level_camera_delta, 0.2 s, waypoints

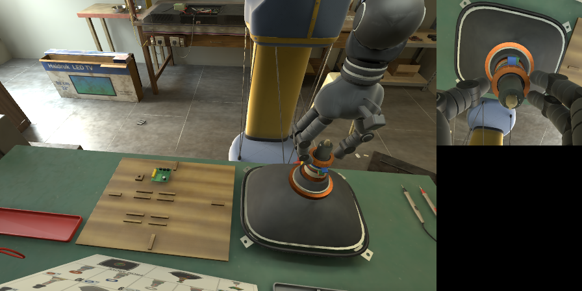R 228 359 342, -1 100 0, -100 -1 -3, 52, tips 0 -38 177, 15 37 178, -15 36 178. Base. Camera 625, -1 70 71, 100 1 0

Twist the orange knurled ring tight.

R500499500499451500493t500505500i500494500m500495500 B500500500
